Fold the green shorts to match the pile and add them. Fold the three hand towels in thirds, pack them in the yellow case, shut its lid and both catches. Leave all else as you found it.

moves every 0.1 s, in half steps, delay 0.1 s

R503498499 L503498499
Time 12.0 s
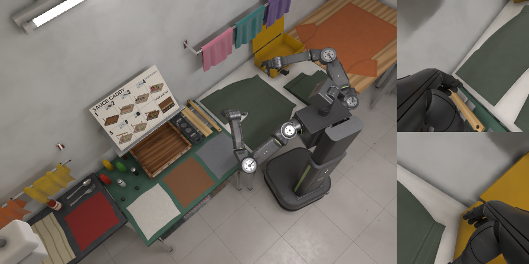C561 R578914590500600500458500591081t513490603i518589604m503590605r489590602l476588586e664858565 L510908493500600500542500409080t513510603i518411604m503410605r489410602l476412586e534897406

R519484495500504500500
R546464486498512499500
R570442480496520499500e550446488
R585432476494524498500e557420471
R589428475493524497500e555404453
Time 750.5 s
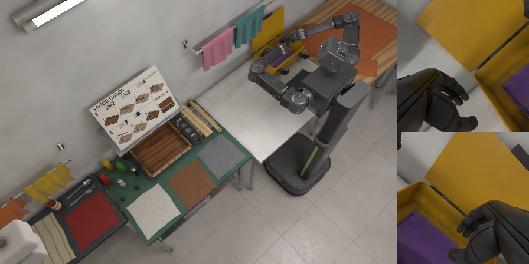C561 R614907640495600505435493576026t513520605i518559605m504559605r490559602l477561592e703840616 L582906613495600505565507424026t513480604i518441605m504441605r489441602l477439592e553849532

hold
hold
hold
R478498496505500504500t500496500i500504500m500504500r500504500l500504500 L478498496505500504500t500505500i500495500m500495500r500495500l500495500e490482492
R452498490512500509500t500493500i500507500m500507500r500507500l500507500 L451498489512500509500t500507500i500494500m500494500r500493500l500493500e478476480
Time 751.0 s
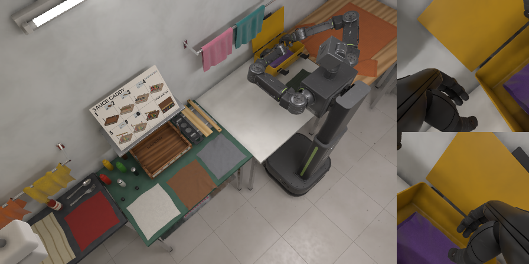C561 R613906640495600506435492576028t513519605i518560606m504560605r490560602l477561592e702840617 L581906612495600506565508424028t513481604i518440605m504440605r489440602l477438592e552849532

R431498485515500512500i500506500 L429498485515500512500e470478473
R424500485516500513500r500503500 L424500485516500513500e466492467
R425500488516500515500 L424500485516500513500i500499500m500499500e466496465
R427500488517500516500 L428500486516500513500
R430500487517500516500 L428498486516500513500
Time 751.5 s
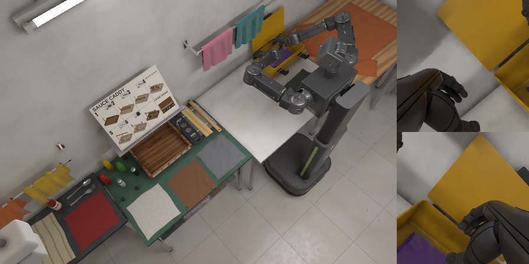C561 R599906638487598515437480575040t513513605i518566606m504566605r490566602l476567592e692841618 L567906610487598516563521426039t513487604i518435605m503435605r489434602l477433592e547846526

R428498486517500516500 L428498486516500515500
R428498486516500513500e435516502 L426500486516500515500
R426500486516498513500e432518499 L426502486516500513500e482506480
R427500488516500513500e432520497 L425500488516500513500e475508466
R430500487517500516500e453518499 L428500486516500513500e474522462
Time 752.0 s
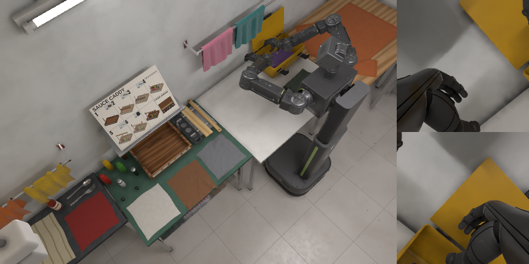C561 R582906636477593527439464571040t513513605i518566606m504566605r490566602l476567592e677846619 L550906608476593528560536429039t513487604i518435605m503435605r489434602l477433592e539846517

R446492485520500519500 L444490484519500516500
R464482482524500520500 L464482482524500520500
R478474480527500524500 L478474479527500524500
R487472480529500524500 L487472480527500524500
R487470478529500524500 L487472480527500524500
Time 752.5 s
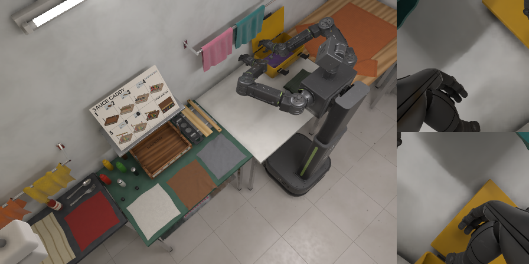C561 R574904634466585540445447565040t513513605i518566606m504566605r490566602l476567592e671850618 L541903606465585541555553435039t513487604i518435605m503435605r489434602l477433592e535850511

R485472479527500524500 L487472480528500522500
R485472479527500524500e481518494 L485474479530500523500e493512484
R485474479527500524500 L484472481530500523500e495516485
R485472479529500524500e481528493 L486472481529500524500e494522483
R487474480529500524500e488544493 L488474482527500524500e494538476
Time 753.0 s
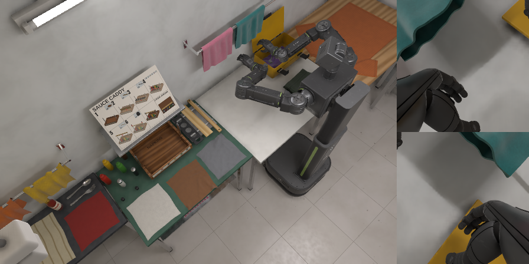C561 R570897630451566557457425550040t513513605i518566606m504566605r490566602l476567592e667855617 L537896602452566557543575450039t513487604i518435605m503435605r489434602l477433592e533853505

R493472484529500524500e498554493 L493474484529500524500e496550477
R500470489531500525500e506554491 L501472487531500525500e501566477
R506470491530500527500e513560490 L504470489533498526500e506578474
R507470492532500528500e516564487 L506468490533498526500e510582476
R509470493532500528500e517568485 L506470491532498528500e513576477
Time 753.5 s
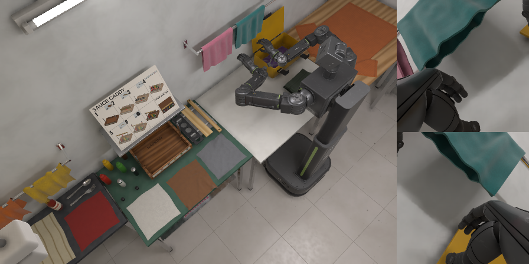C561 R569890627441543568472410533040t513513605i518566606m504566605r490566602l476567592e668867615 L536890600442543569528590467040t513487604i518435605m503435605r489434602l477433592e533866500

R509470493533500526500e514564482 L506470491532500528500e516568483
R509470495533500526500e512558481 L506470491532500528500e518560488
R509470495533500526500e506552481 L506470491533500526500e518554492
R507470494532500528500e502548479 L507470492533500526500e519548495
R507470492532500528500e499544480 L507470492533500526500e520546499
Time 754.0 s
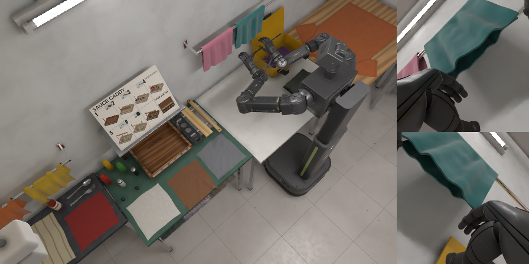C561 R570883626436515575490401512040t513513605i518566606m504566605r490566602l476567592e670878612 L537883599436515575510599488040t513487604i518435605m503435605r489434602l477433592e536878497

R507470494531500525500e495542479 L505470493532500528500e522542500
R510470491531500525500e495540479 L508470490530500527500e523542503
R518462481531500525500e503540477 L516462481530500527500e523542496
R528456468532500528500e509542478 L528454468531500525500e522542489
R536448458532500528500e513540477 L536448458533500526500e519540484
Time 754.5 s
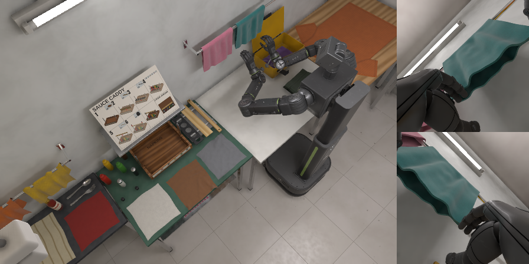C561 R572875624435487575509401490040t513513605i518566606m504566605r490566602l476567592e671887608 L540875596436487575491599510040t513487604i518435605m503435605r489434602l477433592e540886495

R538446453532500528500e513536479 L539444455533500526500e519536484
R538444453533500526500e512532481 L540444453532500528500e519532486
R537448456531500525500e509526482 L537448456531500525500e517528490
R527462470e505518487 L525462469522500520500e511518494
R516478483511500511500
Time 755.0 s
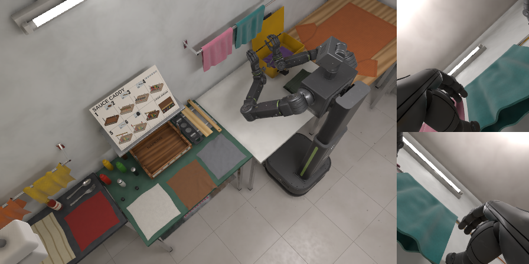C561 R579864615440462570525408471040t513513605i518566606m504566605r490566602l476567592e674892604 L547864588440462571475593529040t513487604i518435605m503435605r489434602l477433592e543892492

R507490494505500504500
hold
hold
R484498498503500503500e480510490 L489498496504500501500e503506497
R468498498505500504500e462518481 L475496492e506510491
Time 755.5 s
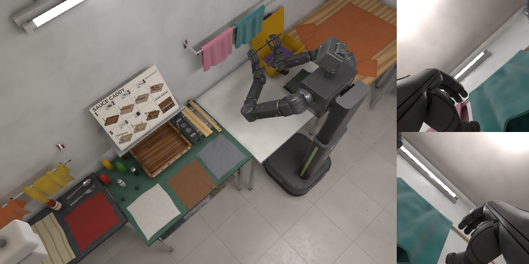C561 R580862614441458569527409468040t513513605i518566606m504566605r490566602l476567592e674893604 L548862587441458569472591532040t513487604i518435605m503435605r489434602l477433592e544893492

R453498499505500504500e449524471 L461496491505500504500e507514488
R449496499505500504500e446522468 L454496490507500505500e509514488
R449496499505500504500e444520467 L454498490507500505500e510514491
R451496498505500504500e442516466 L457498489507500505500e509514493
R451498500505500504500e440512466 L459498490505498504500e510514496
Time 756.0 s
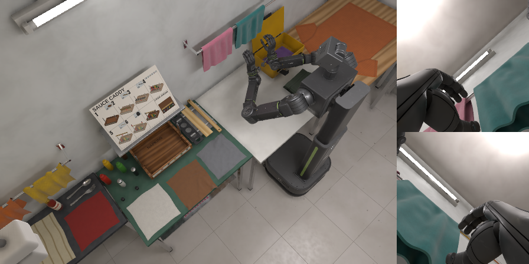C561 R570861614442453567530412464040t513513605i518566606m504566605r490566602l476567592e665897598 L539862585443453568470588536040t513487604i518435605m503435605r489434602l477433592e545896490

R452498501505500504500e442508466 L462496492505498504500e512514498
R461498506e451504472 L472498495e512512503
R474496511e465502480 L485498500e511512504
R483496517e474500485 L495498502502500501500e512512507
R486498518500500500500e476498490 L499498502e512512507
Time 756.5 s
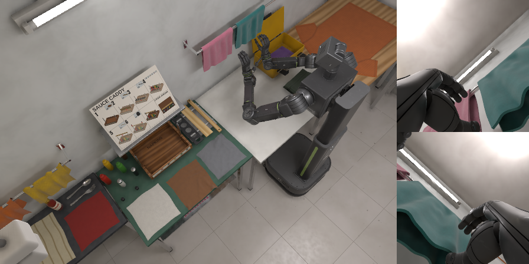C561 R561861616444450566532413462040t513513605i518566606m504566605r490566602l476567592e654899592 L533861584444450566467587538040t513487604i518435605m503435605r489434602l477433592e547899489

R487498521e477492493 L499498502e512512507
R486498518 L499498502e510510506
Le509506506
R496498505
hold
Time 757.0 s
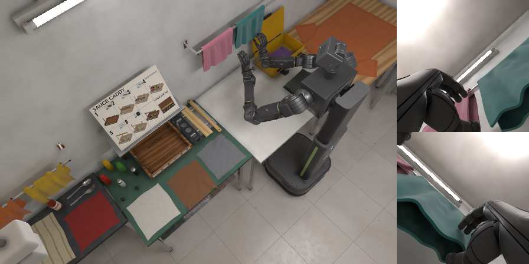C561 R558861619444450566532413462040t513513605i518566606m504566605r490566602l476567592e651898591 L532861585444450566467587538040t513487604i518435605m503435605r489434602l477433592e549900489

hold
hold
hold
hold
R504498500 L504498500
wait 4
R503492499t500506500i500495500m500495500r500495500l500495500 L503498499
R503486499
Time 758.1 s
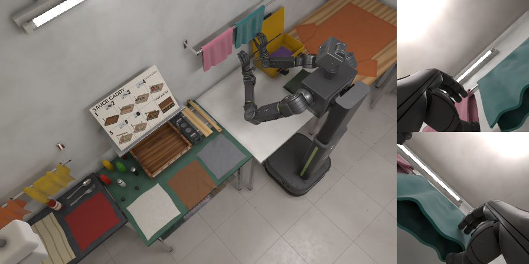C561 R559861619444450566532413462040t513513605i518566606m504566605r490566602l476567592e651898591 L532861585444450566467587538040t513487604i518435605m503435605r489434602l477433592e549901490

R503482499t500506500i500494500m500495500r500495500l500495500
R503482499t500505500i500494500m500495500r500495500l500495500
R504480500t500503499i500498499m500499499r500494500l500494500
R504480500t500511498i500494499m500496499r500494500l501494500
R503480499t501518495i500491498m500495499r500495500l501495500
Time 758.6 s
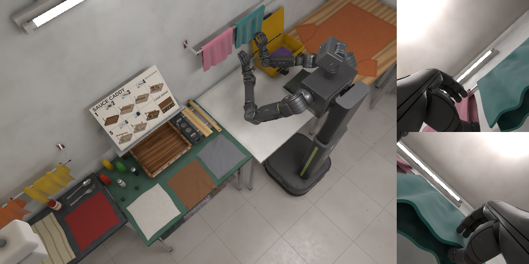C561 R559858620444450566532413462024t513522604i518557605m504559605r490556602l476558592e651897592 L532861585444450566467587538040t513487604i518435605m503435605r489434602l477433592e549901490

R503482499t502518494i500490498m500494499
Rt499493502i500503501m500500501r500503500l500503500
R503492497t499486504i500507502
Rt499485504r500503500
Rt500494501i500502500
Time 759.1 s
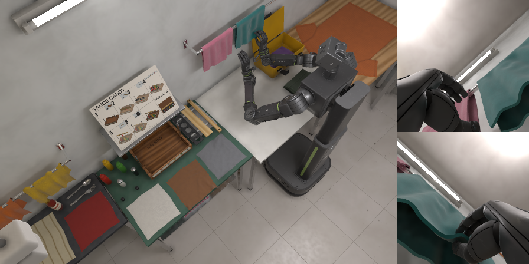C561 R559855620444450566532413462015t513527604i518554605m504555605r490556602l477557592e651897592 L532861585444450566467587538040t513487604i518435605m503435605r489434602l477433592e549901490

Rt500499500
hold
hold
hold
hold
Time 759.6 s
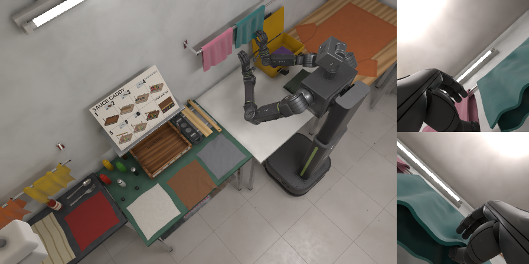C561 R559855619444450566532413462022t513522605i518556605m504556605r490557602l477558592e651897592 L532861585444450566467587538040t513487604i518435605m503435605r489434602l477433592e549901490

R507498503 L504498506
R511498504 L506498513e510506517
R514498508 L506498517e517508522
R516498508 L507498520e518510524
R516498508 L507498520e515506523
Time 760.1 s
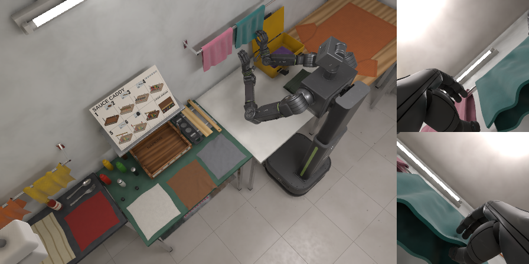C561 R560855620444450566532413462022t513522605i518556605m504556605r490557602l477558592e653897593 L533861587444450566467587538040t513487604i518435605m503435605r489434602l477433592e551902492

R516498508 L505498519
R516498508 L505498519
R516498508 L505498519
R516498508 L507500520
R516498508 L507498520
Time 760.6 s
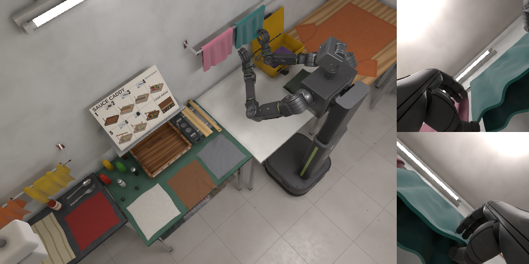C561 R563855622444450566532413462022t513522605i518556605m504556605r490557602l477558592e655897594 L533861592444450566467586538040t513487604i518435605m503435605r489434602l477433592e553902497

R516498508 L507498520
R514498508 L505498519
R514498508 L505498519
R515498506 L505498519
R511498504
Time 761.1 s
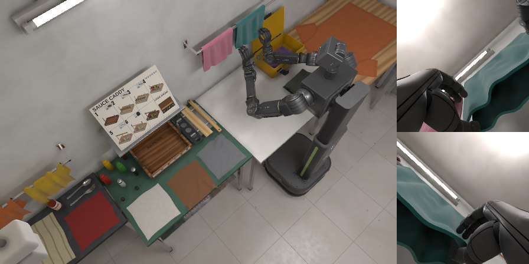C561 R565855625444450566532413462022t513522605i518556605m504556605r490557602l477558592e658897596 L534861596444450566467586538040t513487604i518435605m503435605r489434602l477433592e554901501

hold
hold
hold
hold
hold
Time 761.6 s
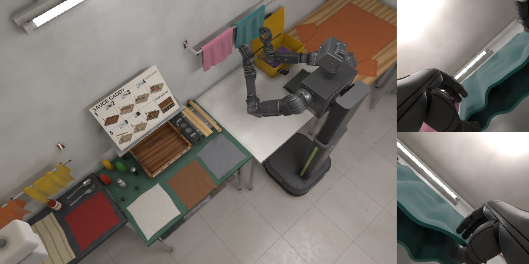C561 R566855625444450566532413462022t513522605i518556605m504556605r490557602l477558592e659897596 L534861597444450566467587538040t513487604i518435605m503435605r489434602l477433592e555901502

hold
hold
hold
hold
L501490498
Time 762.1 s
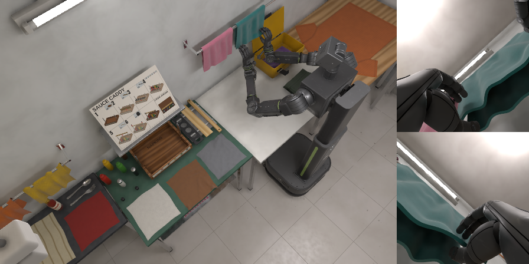C561 R566855625444450566532413462022t513522605i518556605m504556605r490557602l477558592e658897596 L535861597444450566467587538040t513487604i518435605m503435605r489434602l477433592e555901502

L503482499
L503476499
L503476499
L501476498
L501476496
